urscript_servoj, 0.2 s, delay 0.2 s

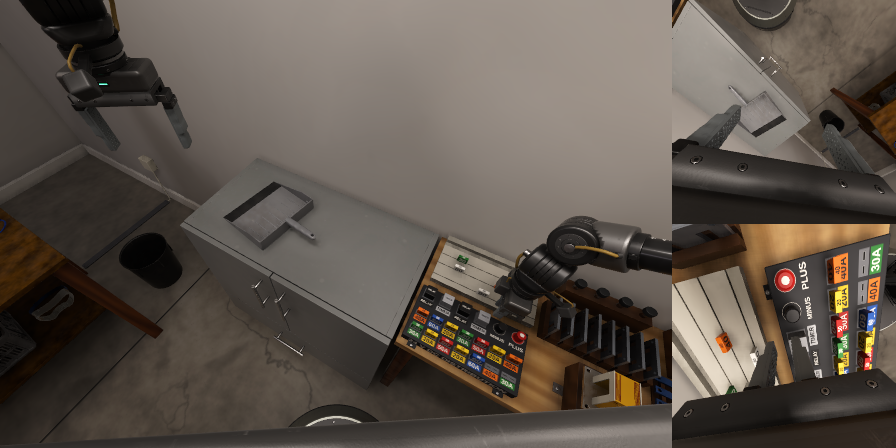R joints 59 61 -96 100 -59 -19 67, 391 -436 87, -1 1 -100, -83 55 1, 21. L joints 132 28 -129 93 -72 36 148, 552 288 507, 0 0 -100, 0 100 0, 110. Torso joints 917. Base. Camera 126 -5 806, 62 -3 -79, -5 -100 0
servoj([1.0326, 1.0707, -1.6737, 1.7410, -1.0318, -0.3314, 1.1731]) # right
rq_move(207) # right
servoj([2.3074, 0.4846, -2.2546, 1.6210, -1.2521, 0.6222, 2.5830]) # left
rq_move(0) # left
set_torso([0.917])
set_base([0.000, 0.000, 0.0000])

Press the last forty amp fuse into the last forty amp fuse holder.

servoj([1.0777, 0.9780, -1.6545, 1.3531, -1.0288, -0.1554, 0.9267]) # right
set_base([0.000, 0.000, -0.0004])
